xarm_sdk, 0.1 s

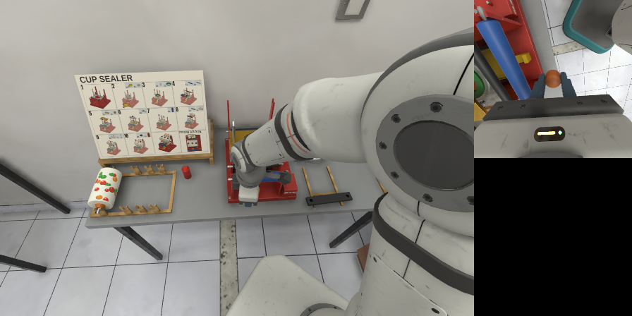R 240 339 140, 3 0 -100, -86 -52 -3, 30. Base. Head 36 53. Camera -17 193 736, 48 35 -80, 59 -81 0
arm.set_servo_cartesian([239.8, 338.9, 140.1, -178.5, -1.1, -58.9])
arm.set_gripper_position(229)
base.move(0.0, 0.0, 0.0)
head.move(36.3, 53.4)

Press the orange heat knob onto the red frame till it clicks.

arm.set_servo_cartesian([276.1, 303.8, 163.6, -178.1, -1.3, -57.1])
arm.set_gripper_position(141)
base.move(-0.3, 0.0, 0.0)
